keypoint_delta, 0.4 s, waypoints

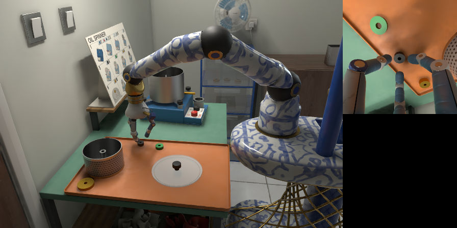R -145 541 917, 0 100 0, -97 0 -25, 36, tips 0 -26 146, 23 13 146, -23 13 147. Base. Camera 594, -2 44 90, 100 4 0

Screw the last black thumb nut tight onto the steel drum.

R499522503503501506497500493t500501500i499500500m502499500 B500500500
